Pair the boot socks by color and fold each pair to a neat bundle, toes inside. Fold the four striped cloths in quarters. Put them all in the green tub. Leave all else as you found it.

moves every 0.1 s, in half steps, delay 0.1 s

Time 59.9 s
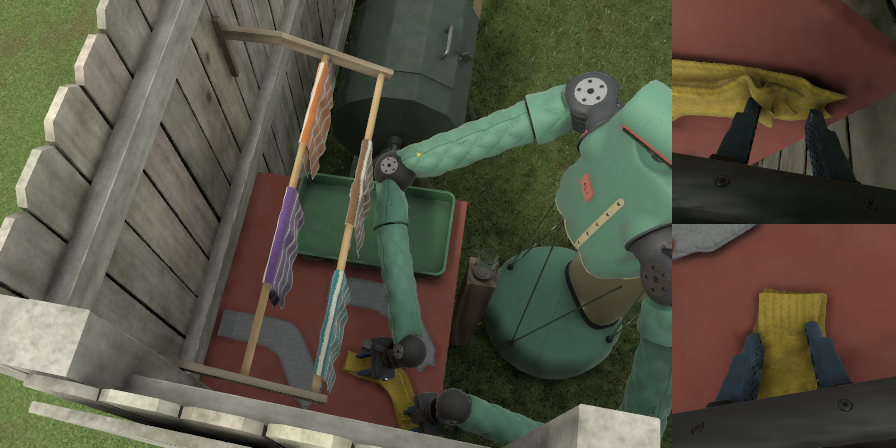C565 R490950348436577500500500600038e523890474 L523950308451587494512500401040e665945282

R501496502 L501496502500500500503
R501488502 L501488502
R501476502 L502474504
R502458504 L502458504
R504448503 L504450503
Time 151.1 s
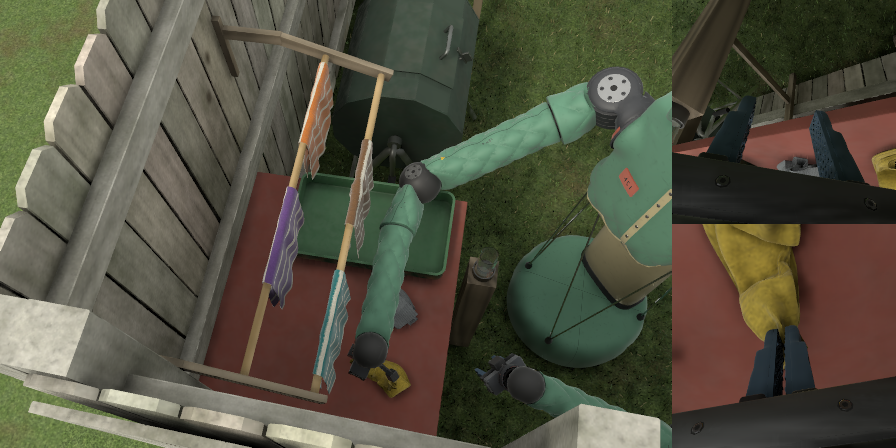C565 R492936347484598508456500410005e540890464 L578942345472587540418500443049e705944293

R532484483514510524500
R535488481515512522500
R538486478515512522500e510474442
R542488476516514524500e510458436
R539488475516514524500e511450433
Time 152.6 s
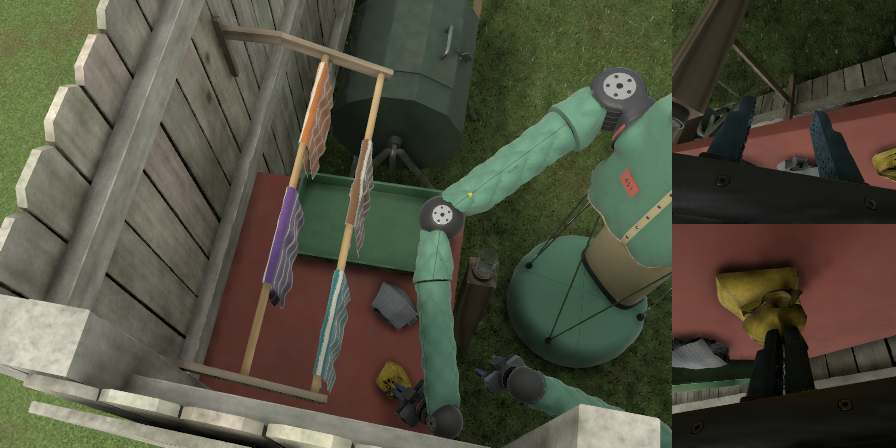C565 R514937330447569549432500426005e551868427 L578942345472587540418500443049e704944293

hold
R509504491501498502500e518500472
R515512484501496502500e522490463
R519514480500494500500e524496462
R517512483
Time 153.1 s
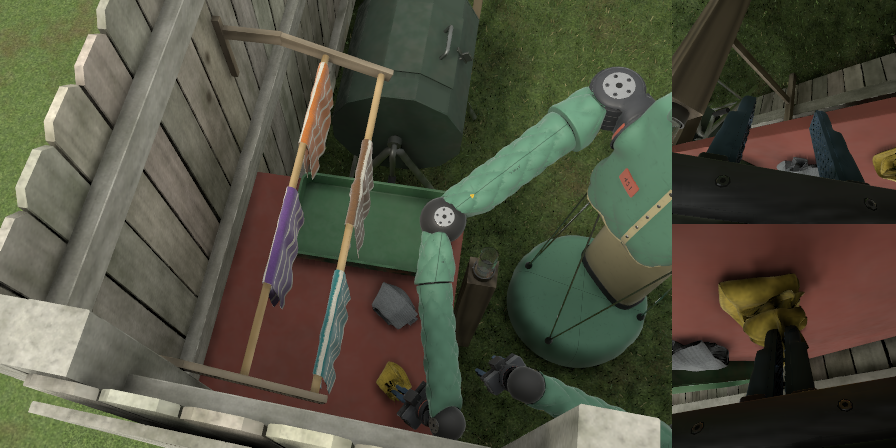C565 R515939328446569548434500425005e552866424 L578942345472587540418500443049e705944293

R516514486
R516514486498498501500
R516514486
R513512490500500500500
R509506496
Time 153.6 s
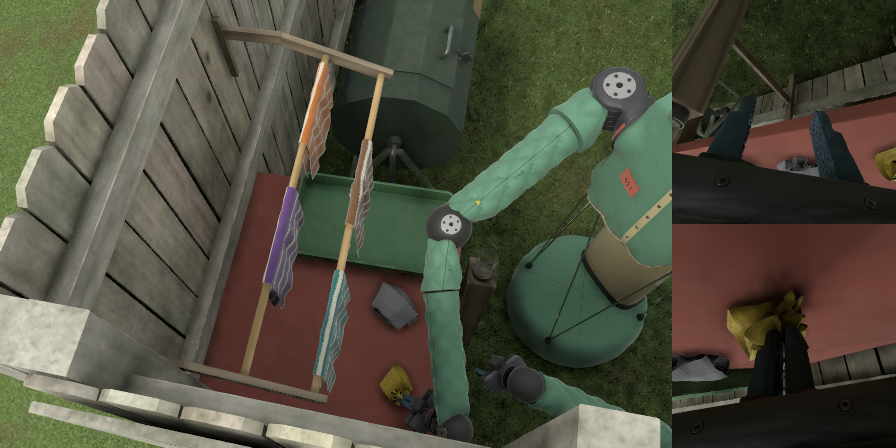C565 R519943323445569546435499424005e555868420 L578942345472587540418500443049e705944293

R504500500
hold
hold
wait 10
R501498502500500500514
R501498502500500500532
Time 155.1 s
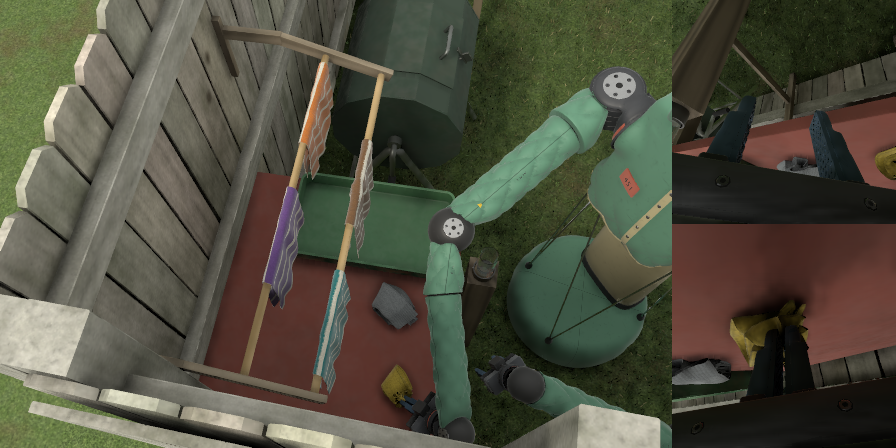C565 R520944322445569547435500424005e556869418 L578942345472587540418500443049e705944293

R503500501
R504498503500500500516
R505498502
R504496500497500499500
R509492496493502494500
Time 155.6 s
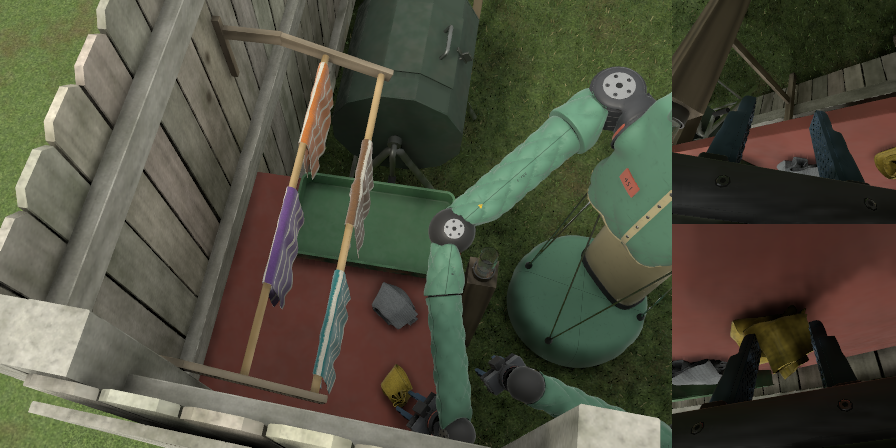C565 R521945322445569547435500424044e557869418 L578942345472587540418500443049e705944293

R512484497488502488504
R514476496485502483500
R512468497483504483500
R511464495483504483500
R510464498485504483509
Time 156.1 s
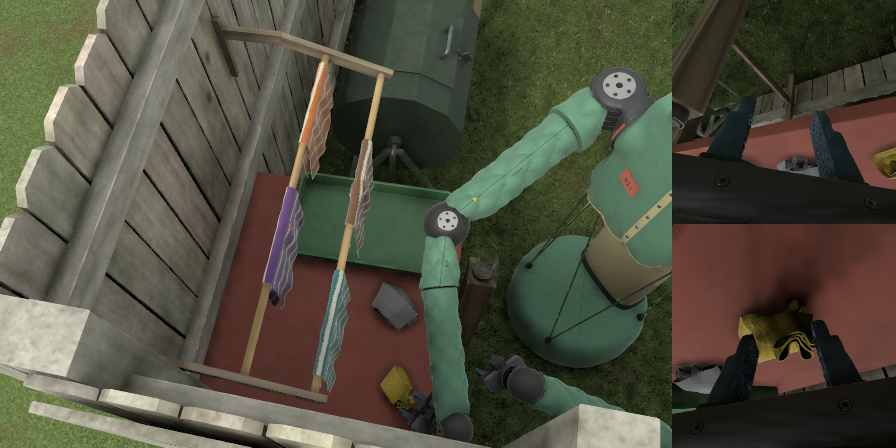C565 R523940320455580539433499425048e554868422 L578942345472587540418500443049e705944293

R505468502482506480500
R501472506477510480506
R494474511475514479500
R491474518476514478507
R486474522476512478500
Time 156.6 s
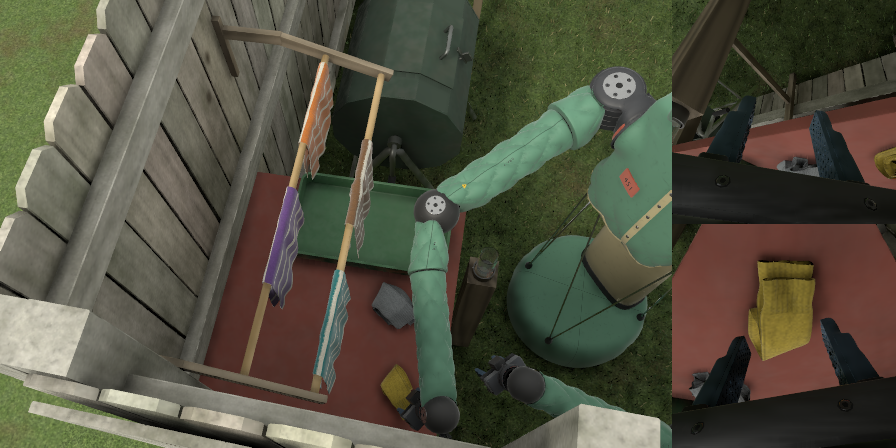C565 R523933321474593526427499431070e548867431 L578942345472587540418500443049e705944293

R482474524477512480500
R489482519485508487500
hold
R503496501
hold
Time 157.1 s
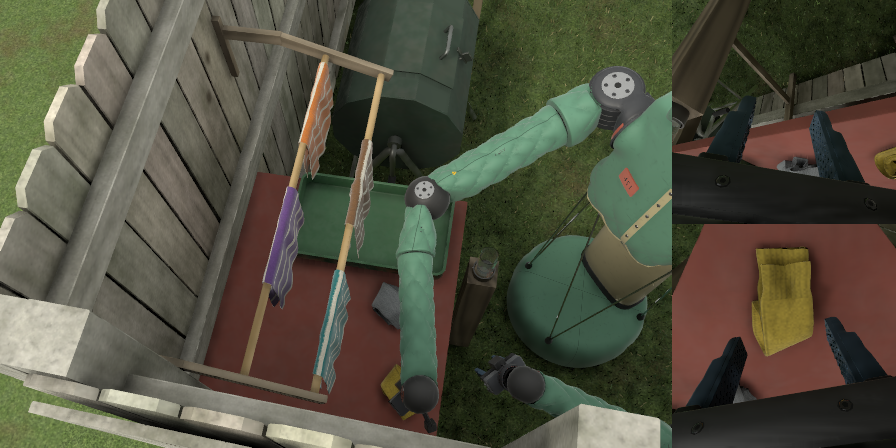C565 R521929324486598516423500436070e543869442 L578942345472587540418500443049e705944293

hold
R502514499493504494489
R499532494487510491477
R498542492484512490500
R498540492484512490488e514552496
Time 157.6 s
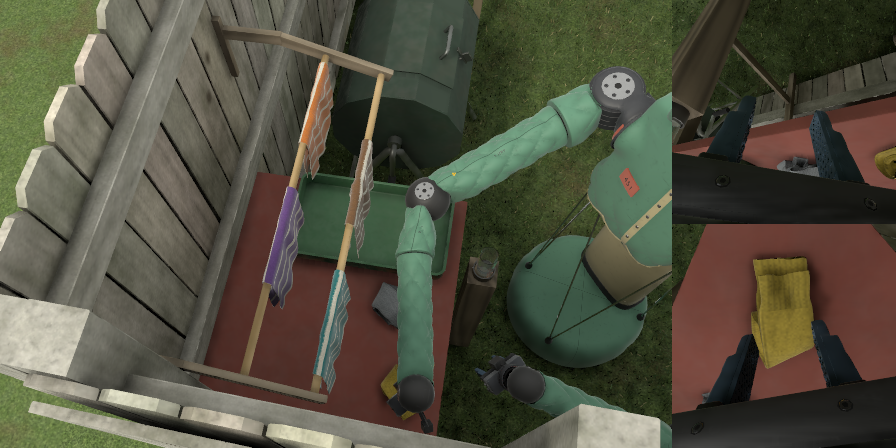C565 R520933323491599511420499440047e543872442 L578942345472587540418500443049e705944293

R502534495484510490500e511548499
R503534496484510490500
R504530498
R503530501496502497500
R503530501
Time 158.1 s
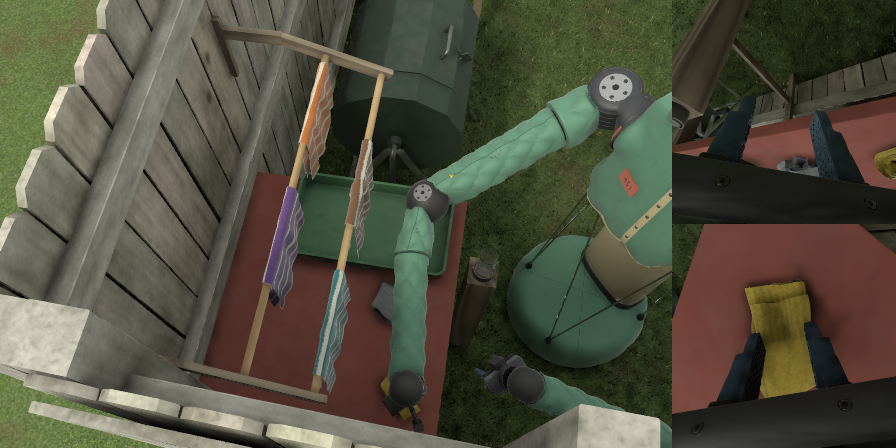C565 R520943321499600500416500446036e544882446 L578942345472587540418500443049e705944293

R501528502
R501528502
R502524504
R502514504
hold
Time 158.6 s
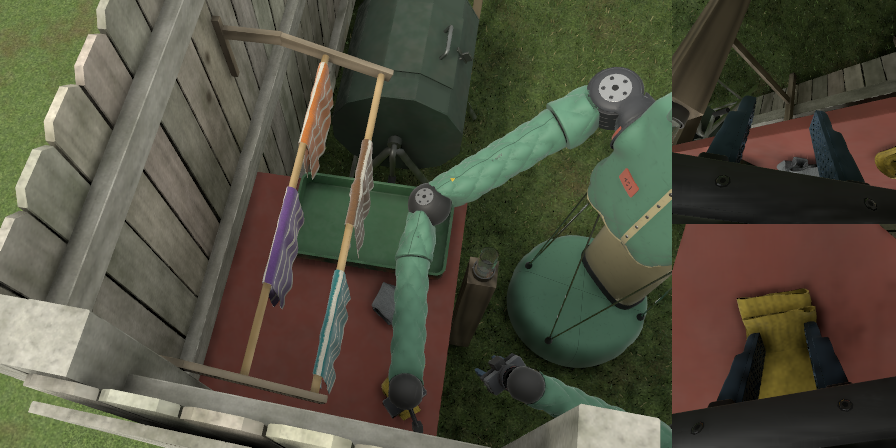C565 R520951321500600500416500446036e545886445 L578942345472587540418500443049e705944293

hold
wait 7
R502500504
R502502504500500500490
R502502504500500500490
hold
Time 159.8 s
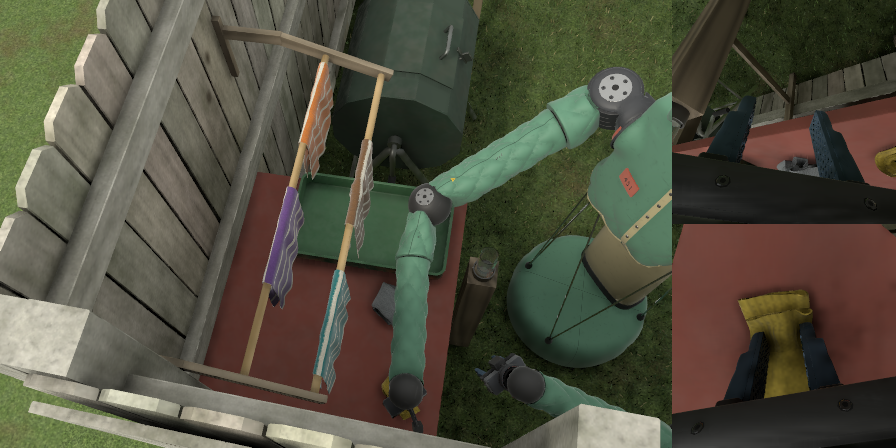C565 R520951321499600500416500446026e545886445 L578942345472587540418500443049e705944293

R502500504499500498504
R502500504499500498497
hold
hold
hold
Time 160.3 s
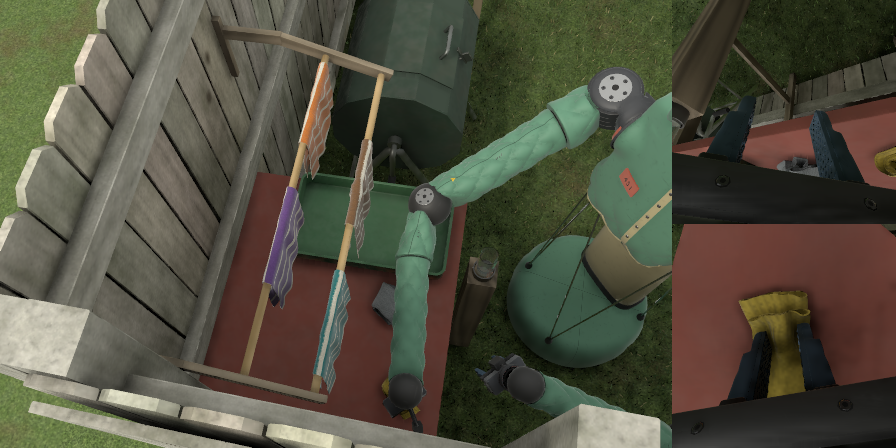C565 R520951321500600500416500446024e545886445 L578942345472587540418500443049e705944293

R501500502500500500490
R502500504500500500490
R502500504500500500504
R502500504
R502500504500500500496
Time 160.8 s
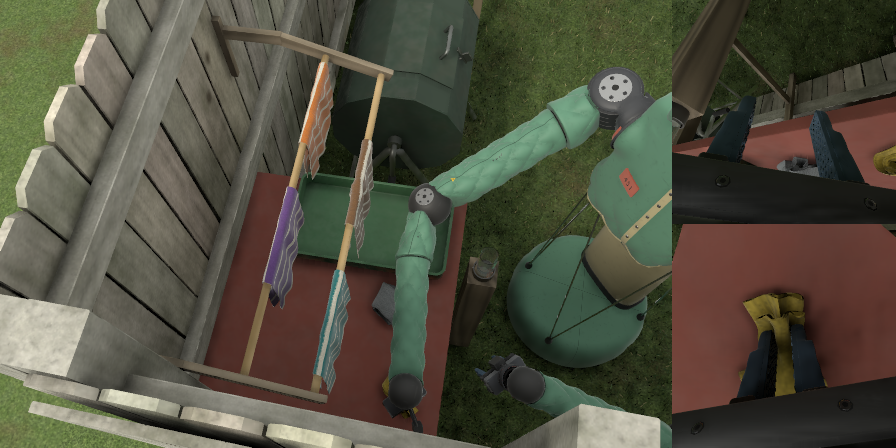C565 R520951321500600500416500446016e545886445 L578942345472587540418500443049e705944293

R502500504500500500491
hold
hold
R502500504500500500497
R501500502500500500497
hold
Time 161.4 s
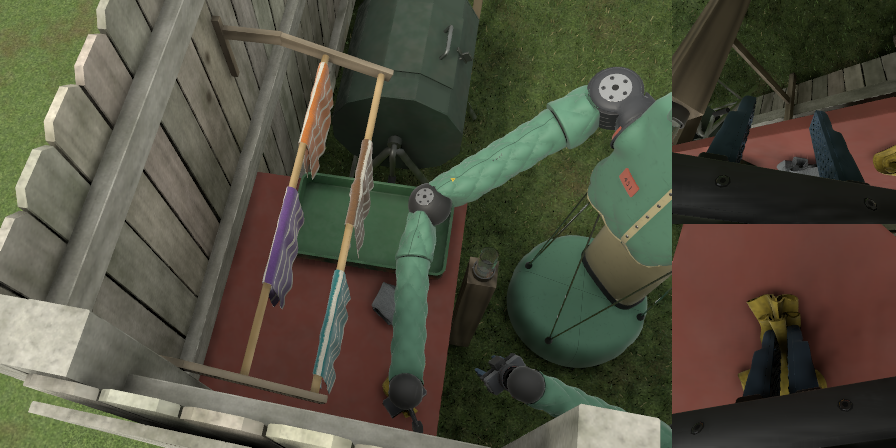C565 R520951321499600500416500446008e545886445 L578942345472587540418500443049e705944293

hold
R502500504
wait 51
R501484506
R500470509
R497460512
R498464514
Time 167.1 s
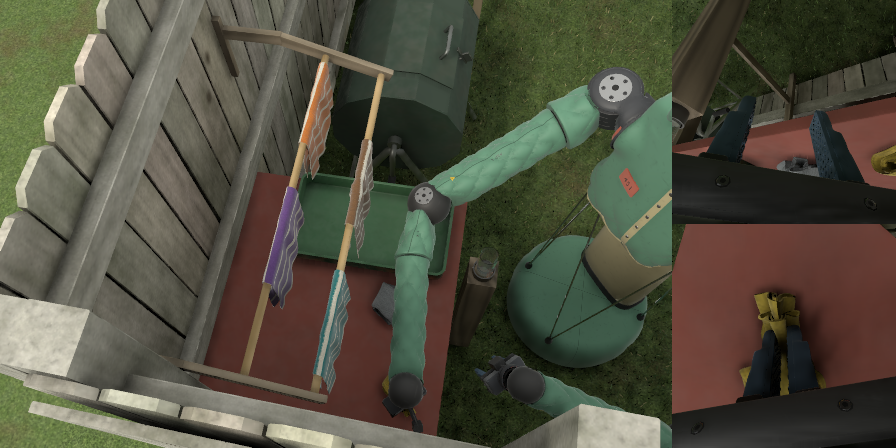C565 R520949321499600500416500446008e545885446 L578942345472587540418500443049e705944293

R495466518
R495470518
R492472521
R491476524
R490480527
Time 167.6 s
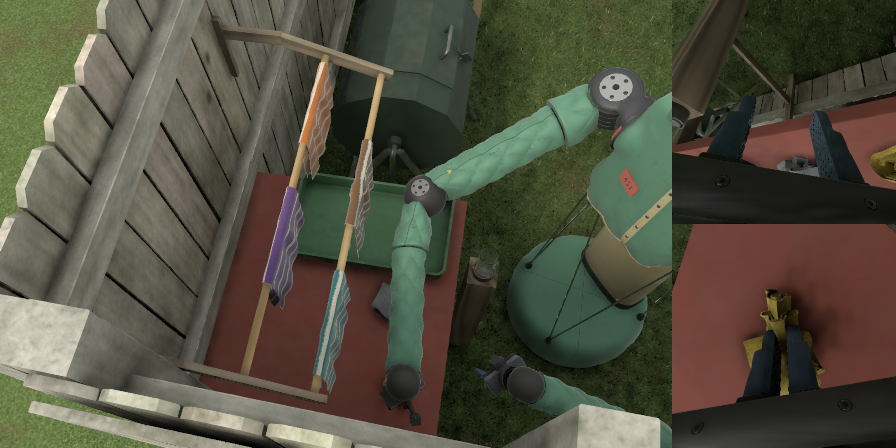C565 R519942325499600500416500446008e542881450 L578942345472587540418500443049e705944293

R489482527
R493488519
R499492507
hold
hold
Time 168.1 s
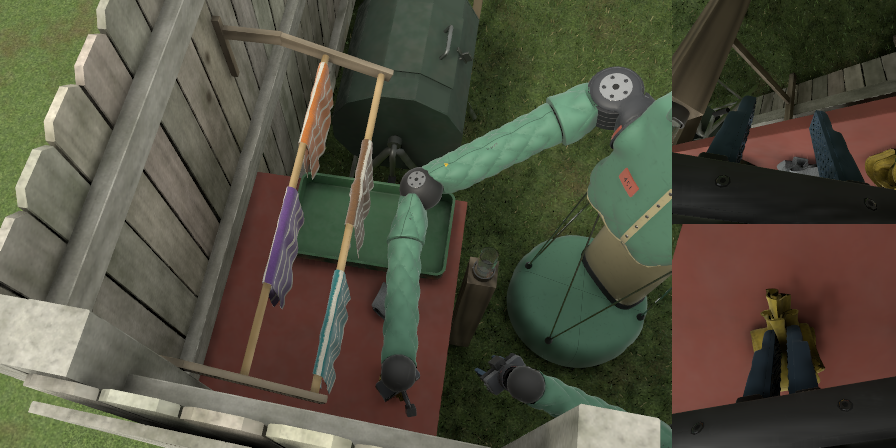C565 R516938330500600500416500446008e540880454 L578942345472587540418500443049e705944293

hold
hold
hold
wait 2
R488502532
R477506559
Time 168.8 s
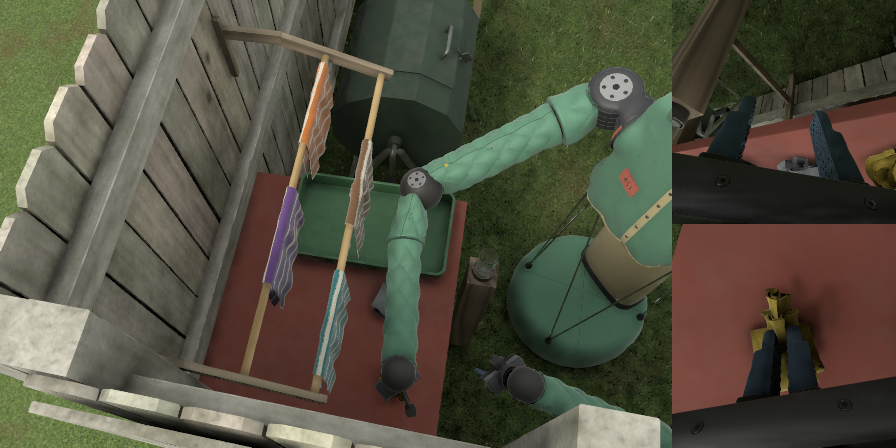C565 R516938330500600500416500446008e540880454 L578942345472587540418500443049e705944293

R473508564
R482510546
R493512523
R498514510
R501516502
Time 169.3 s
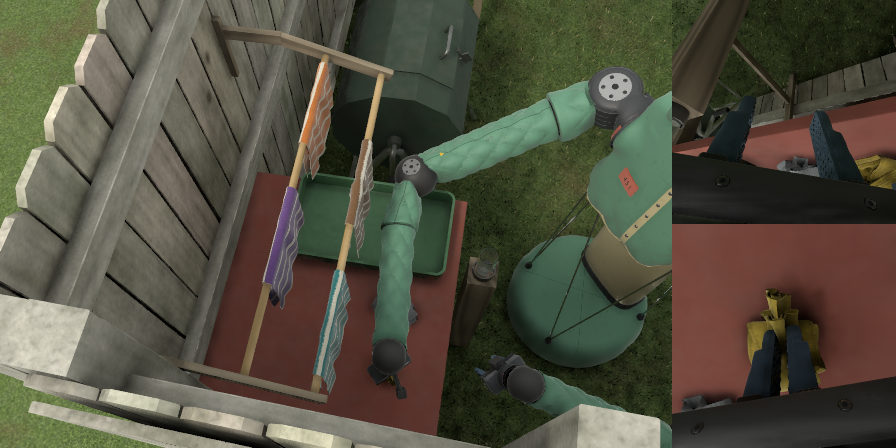C565 R511942341500600500416500446008e538881465 L578942345472587540418500443049e705944293

R503518501
R503520501
R501520502
R501514502
hold
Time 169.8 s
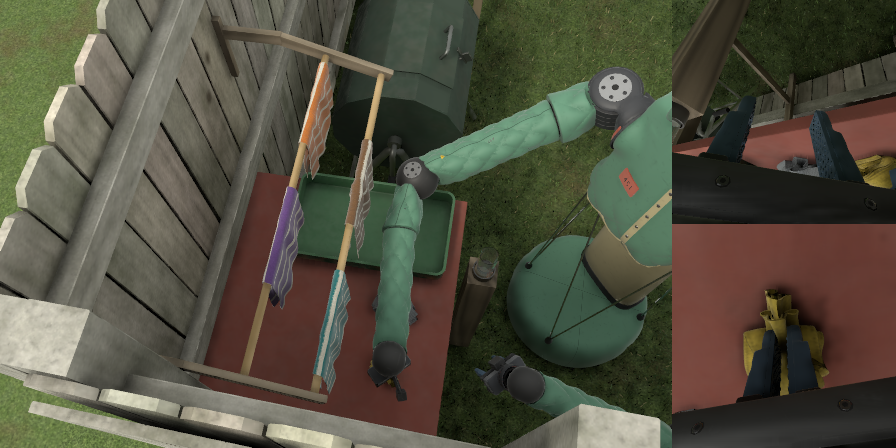C565 R511947340500600500416500446008e538884464 L578942345472587540418500443049e705944293

hold
hold
R502492504485500492500
R500488504473500484500e506538531
R497488508466500480500
R501490506466500479500
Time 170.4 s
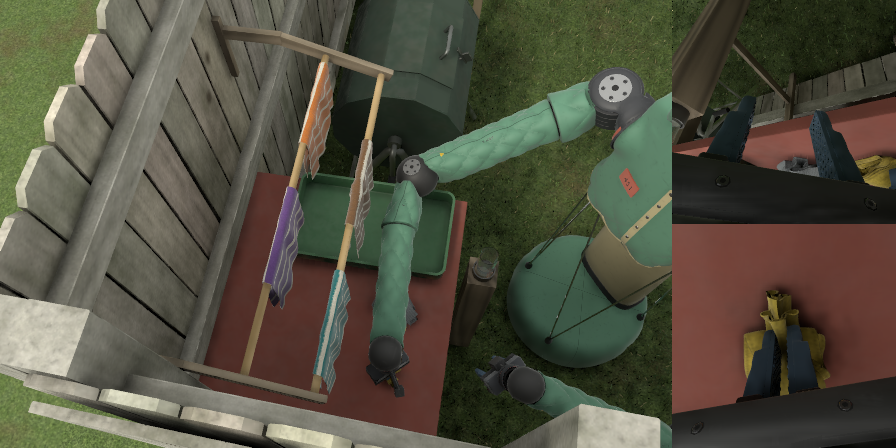C565 R511947341505599491416500446008e538887469 L578942345472587540418500443049e705944293

R501490506466500479500
R498492505469500481500
R497494508479500488500
R494496511
R495498513
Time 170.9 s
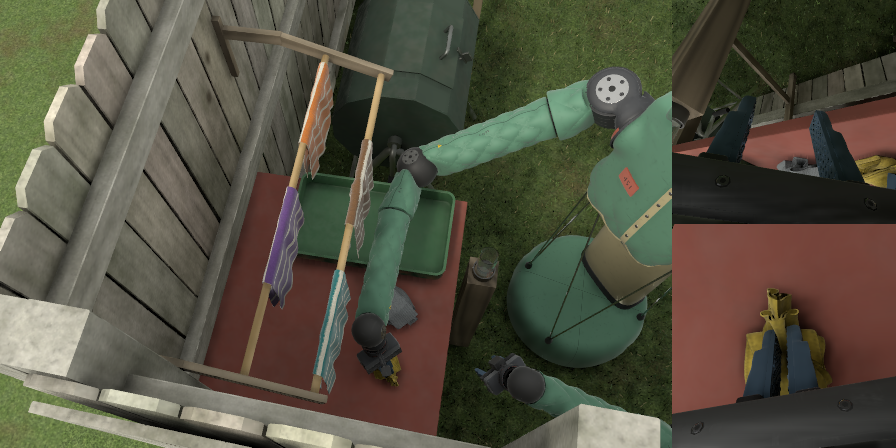C565 R510945342521592466416500446008e540897480 L578942345472587540418500443049e705944293

R495500513
R496500511
hold
hold
hold
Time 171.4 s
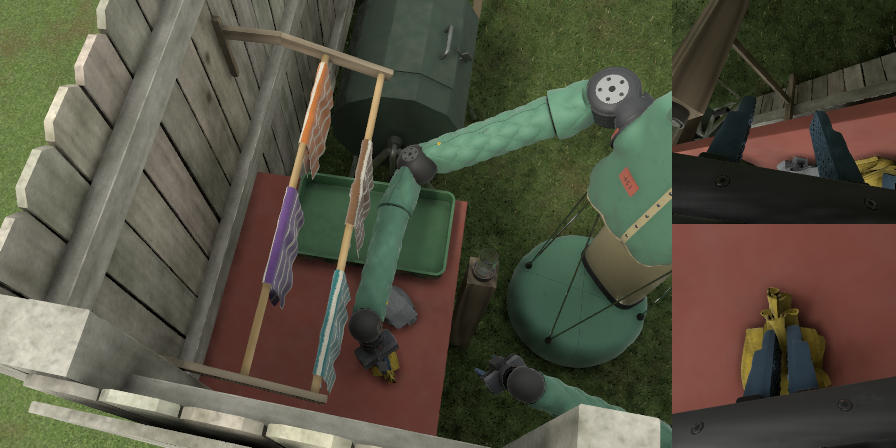C565 R509946344522591465416500446008e540897482 L578942345472587540418500443049e705944293

hold
R502504504
R502510504
R502510504
R501506502500500500505
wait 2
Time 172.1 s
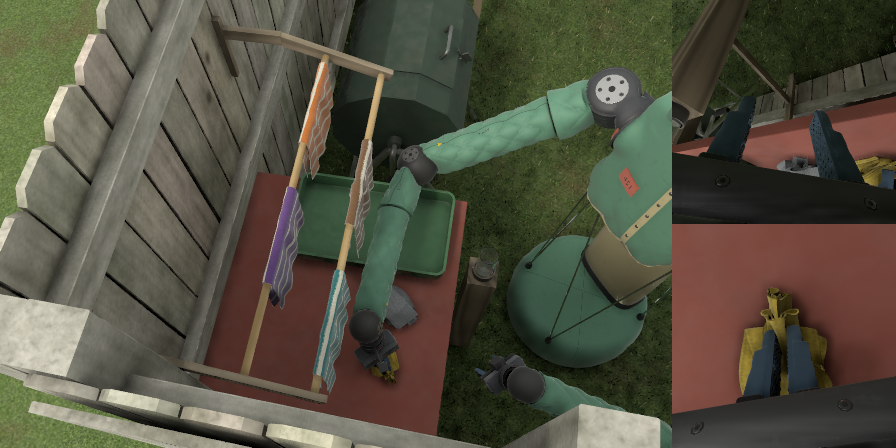C565 R509948344522591466416500446008e540898482 L578942345472587540418500443049e705944293

hold
R502498504500500500507
hold
R501498502500500500506
R501500502
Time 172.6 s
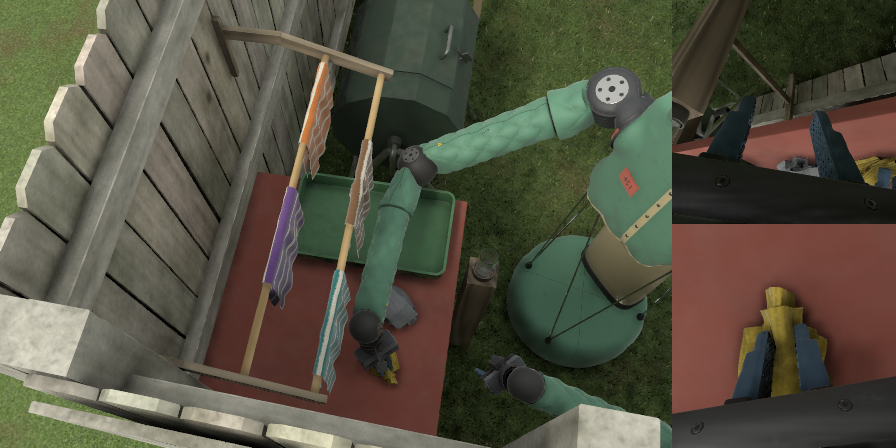C565 R509948344522591466416500446020e540898482 L578942345472587540418500443049e705944293

R501500502500500500506
hold
R502500504500500500506
hold
R502500504498500501507
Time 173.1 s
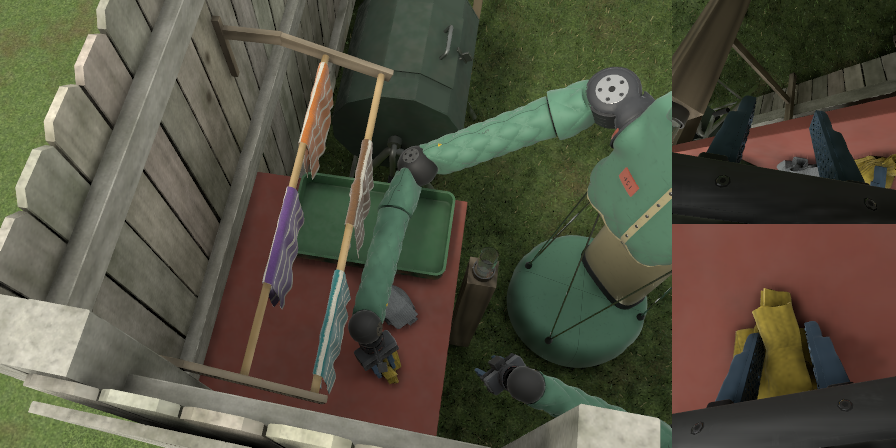C565 R509949344522591466416500446037e540898482 L578942345472587540418500443049e705944293

hold
hold
R501488502
R502476504
R501462506
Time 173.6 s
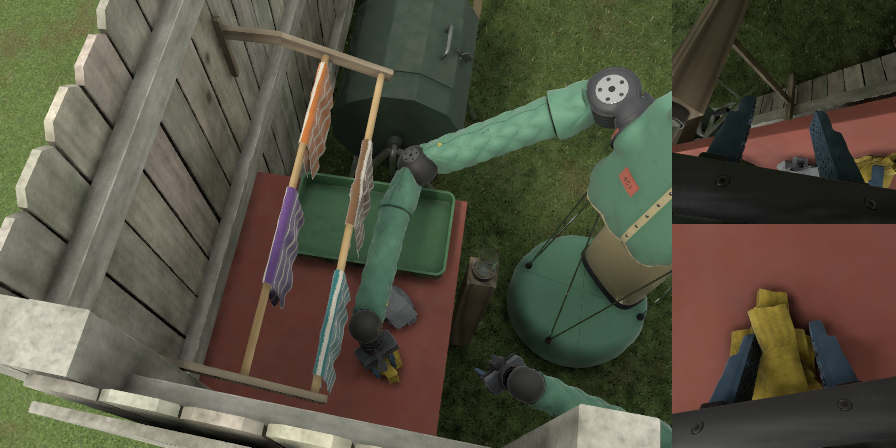C565 R509948344522591465416500446044e540898482 L578942345472587540418500443049e705944293

R497454508501500502520
R494454511506500504500
R493460514510500506536
R492464517512500507500
R491464519512500507519
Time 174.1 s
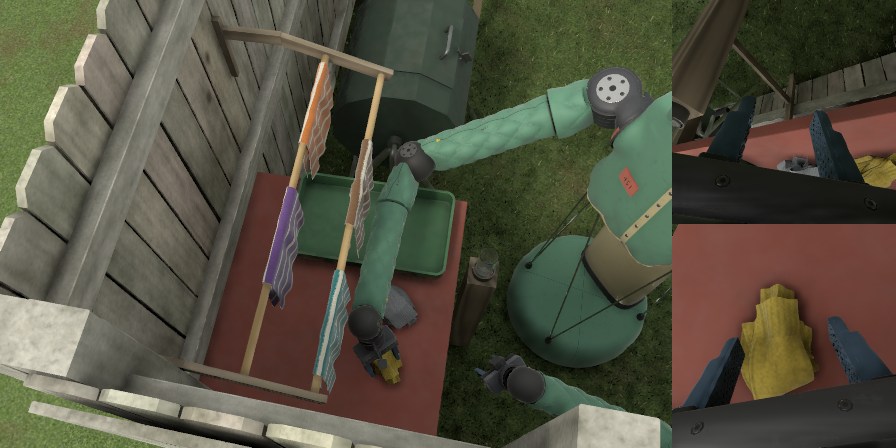C565 R508939346519593469416499446081e538893483 L578942345472587540418500443049e705944293

R491464522512500507500
R489466523511500506500
R492478517508500503500
hold
hold
